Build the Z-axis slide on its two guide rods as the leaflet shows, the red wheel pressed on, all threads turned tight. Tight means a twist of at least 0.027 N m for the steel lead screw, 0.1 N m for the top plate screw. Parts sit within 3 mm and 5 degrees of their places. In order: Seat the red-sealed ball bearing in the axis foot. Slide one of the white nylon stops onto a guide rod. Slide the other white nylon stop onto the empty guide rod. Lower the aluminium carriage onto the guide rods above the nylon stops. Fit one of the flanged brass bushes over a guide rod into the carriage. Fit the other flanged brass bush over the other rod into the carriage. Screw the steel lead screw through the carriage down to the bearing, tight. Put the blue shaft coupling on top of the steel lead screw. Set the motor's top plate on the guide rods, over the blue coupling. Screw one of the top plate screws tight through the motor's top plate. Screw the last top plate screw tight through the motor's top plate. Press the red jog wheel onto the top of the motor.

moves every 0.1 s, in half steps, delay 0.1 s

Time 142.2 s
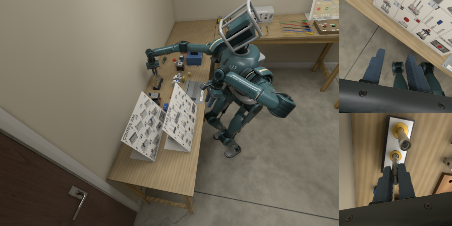C550 R433744568500600499600500497010e504698592 L529693416469595495483500599035e601659372

R499504498502608499500
R499504498502608499500
R499504498502602499500
R499504498502564499500
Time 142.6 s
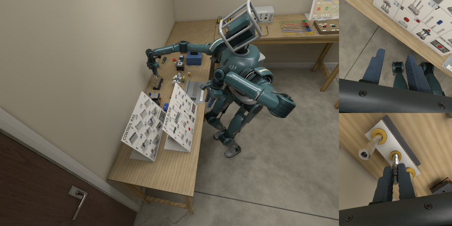C550 R433744568500600500568500427010e504699591 L529693416469595495483500599035e601660372

R500504500500524500500
hold
hold
R500500500500500500500
hold
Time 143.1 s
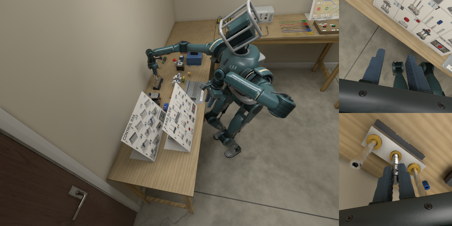C550 R433744568500600500560500420010e504699592 L529693416469595495483500599035e601660372

hold
hold
R500500500500500500510
hold
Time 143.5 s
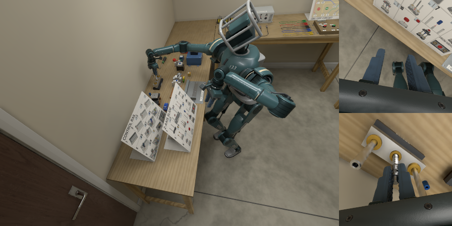C550 R433744568500600499559500420015e504699592 L529693416469595495483500599035e601660372

hold
hold
R500500500500496500500
R500502500502460499500
R499504498502418499500
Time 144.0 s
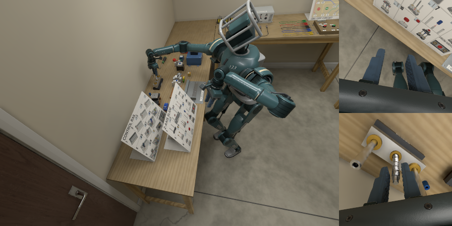C550 R433744568500600500563500422020e504699592 L529693416469595495483500599035e601660372

R499502498500396500500
R500500500499390498500
R500500500499390498500
R499500498500390500500
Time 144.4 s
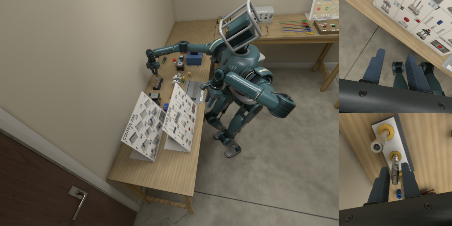C550 R433744568500600500599500488020e503698591 L529693416469595495483500599035e601660372

R500500500498390501500
R500500500500390500500
R498500501500390500500
R500500500500388500500
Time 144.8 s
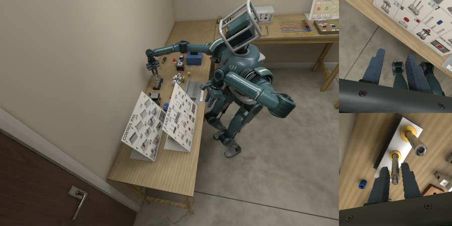C550 R433744568500600500577500564020e504698591 L529693416469595495483500599035e601660372

R500500500500390500500
R500500500500390500500
R500500500500390500500
R500500500500390500500
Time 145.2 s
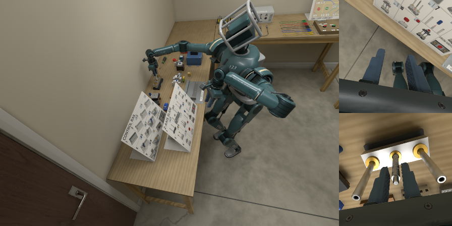C550 R432744568500600500505500600020e504697592 L529693416469595495483500599035e601660372

R500500500500390500500
R500500500499390498500
R500500500499390498500
R500500500500388500500
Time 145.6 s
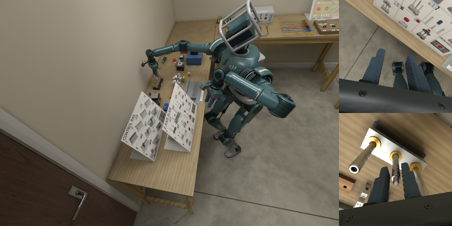C550 R432744568500600500430500572020e503697591 L529693416469595495483500599035e601660372

R500500500500388500500
R500500500500390500500
R500500500500390500500
R500500500499390498500
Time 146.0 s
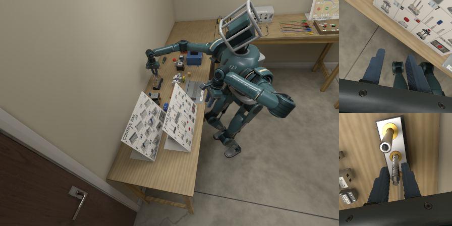C550 R433744568500600500400500497020e504697592 L529693416469595495483500599035e601660372

R500500500499390498500
R500500500500390500500
R500500500498390501500
R500500500500390500500
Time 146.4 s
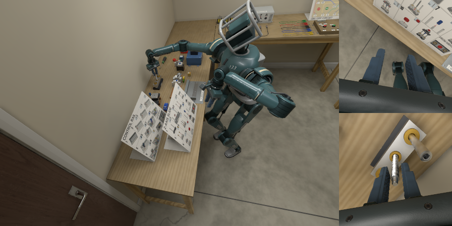C550 R433744568500600500434500425020e504696592 L529693416469595495483500599035e601660372

R500500500500390500500
R500500500500392500500
R500500500500426500500
R500500500500470500500
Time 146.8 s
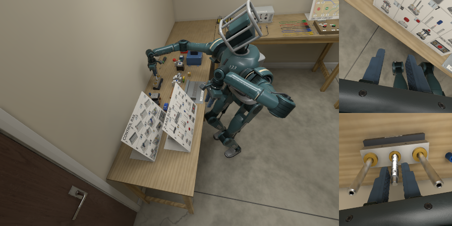C550 R433744568500600500506500400020e504696592 L529693416469595495483500599035e601660372

hold
R500500500500500500488
hold
hold
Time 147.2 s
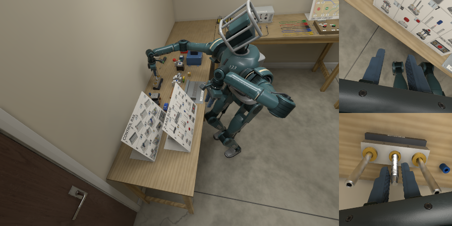C550 R433744568500600500513500401012e504696592 L529693416469595495483500599035e601660372

hold
R500500500500504500500
R500500500500538500500
R500500500500580500500
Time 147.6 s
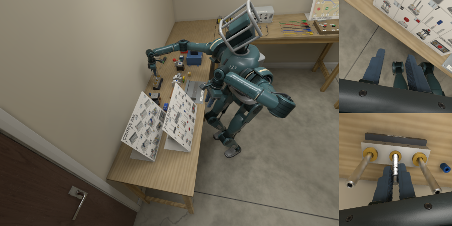C550 R433744568500600500501500400011e504696592 L529693416469595495483500599035e601660372

R499500498500604500500
R499500498500610500500
R499500498500610500500e500492500
R500500500500610500500
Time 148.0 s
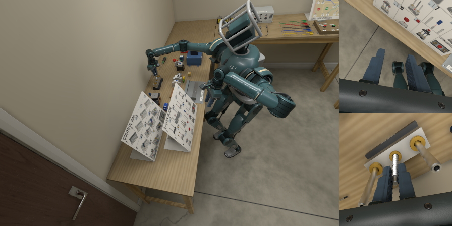C550 R433745568500600500430500429011e504696592 L529693416469595495483500599035e601659372

R500500500500610500500
R500500500500610500500
R499500498500610500500
R499500498500612500500
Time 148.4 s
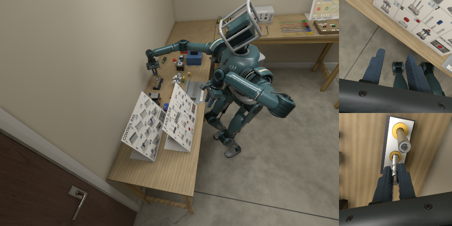C550 R433745568500600500400500503011e504696592 L529693416469595495483500599035e601659372

R499500498500610500500
R499500498500610500500
R499500498500610500500
R499500498500610500500
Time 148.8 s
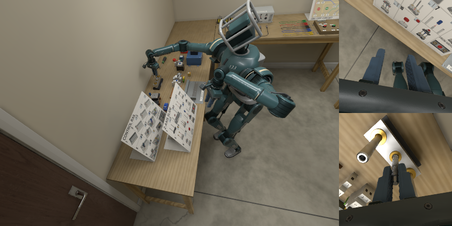C550 R432745568500600500434500575011e504697592 L529693416469595495483500599035e601659372

R499500498501612502500
R499500498501610502500
R500500500500610500500
R500500500500610500500
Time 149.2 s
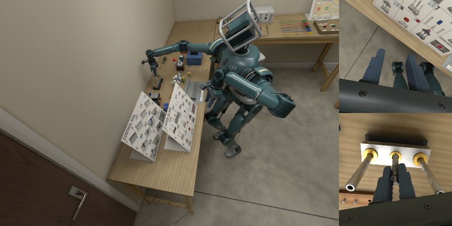C550 R433745568500600500511500599011e504698592 L529693416469595495483500599035e601659372

R499500498500610500500
R499500498500610500500
R499500498500610500500
R500500500500610500500
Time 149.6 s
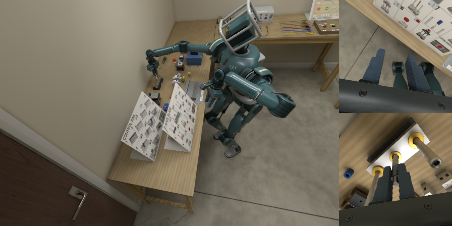C550 R432745568500600500580500560011e504698591 L529693416469595495483500599035e601659372

R500500500500610500500
R500500500500612500500
R499500498500610500500
R499500498502610499500
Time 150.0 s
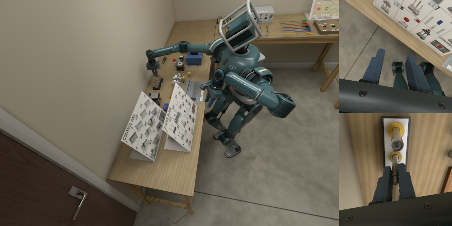C550 R432746568500600500598500482011e504699591 L529693416469595495483500599035e601659372

R500500500500610500500
R500500500500608500500
R500500500500574500500
R500500500500532500500
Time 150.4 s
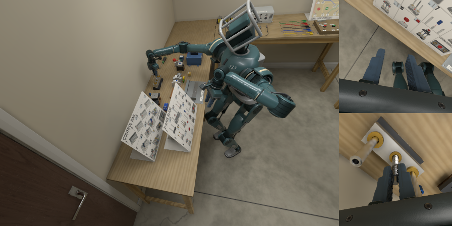C550 R432746568500600500562500422011e504700591 L529693416469595495483500599035e601659372

hold
hold
R500500500500498500509
hold
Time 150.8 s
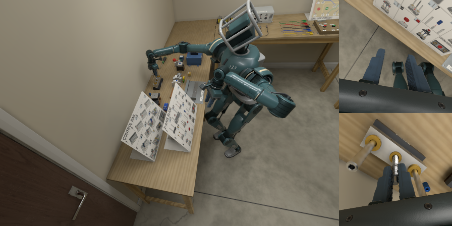C550 R432746568500600500560500420016e504700591 L529693416469595495483500599035e601659372

R500500500500500500500
hold
R500500500500498500500
R500500500500462500500
R500500500500420500500
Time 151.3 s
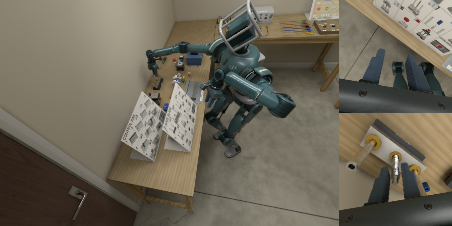C550 R432746568500600500563500423020e504700591 L529693416469595495483500599035e601659372

R500500500500396500500
R500500500500390500500
R500500500500390500500
R500500500500390500500
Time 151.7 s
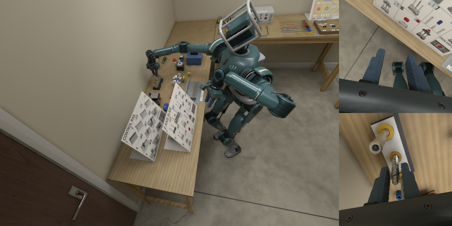C550 R432746568500600500599500488020e504700591 L529693416469595495483500599035e601659372

R500500500500390500500
R500500500500390500500
R500500500500390500500
R500500500500390500500
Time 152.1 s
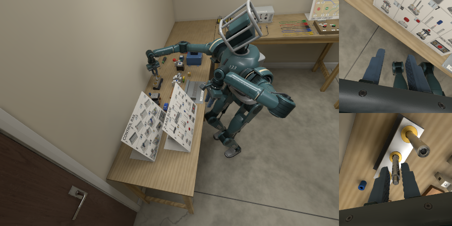C550 R432746568500600500576500564020e504699591 L529693416469595495483500599035e601659372

R500500500500390500500
R500500500500390500500
R500500500500390500500
R500500500500390500500
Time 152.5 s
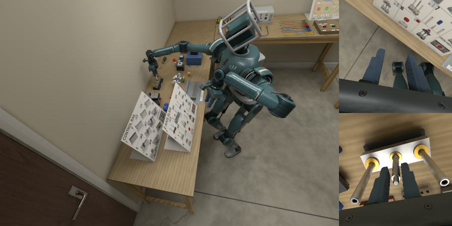C550 R432746568500600500505500600020e504698592 L529693416469595495483500599035e601659372

R500500500500388500500
R500500500500390500500
R500500500499390498500
R500500500499390498500
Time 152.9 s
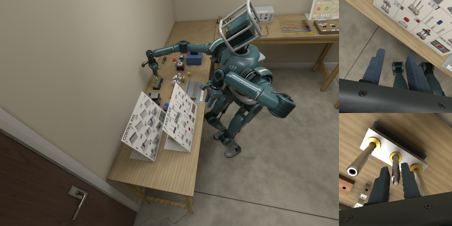C550 R433746568500600500430500571020e504698592 L529693416469595495483500599035e601659372

R500500500500390500500
R500500500500390500500
R500500500500390500500
R500500500500390500500
